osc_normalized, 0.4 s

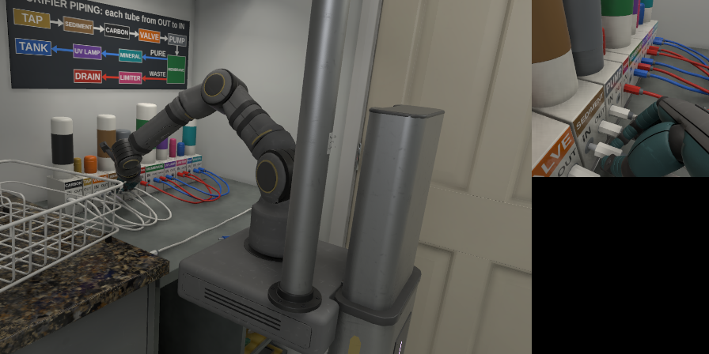R 649 -75 53, 65 11 -75, 0 -99 -14, 2, tips 13 30 104, 13 51 105, 6 38 52. Base. Camera -312 725 447, 48 -84 -26, -85 -52 9

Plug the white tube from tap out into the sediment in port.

[0.068, 0.036, 0.007, 0.004, -0.015, 0.011, 1.00, 0.011, 0.078, -0.058, 0.018, -0.074, -0.062, 0.000, 0.000, 0.007, -0.002, -0.001, -0.001]
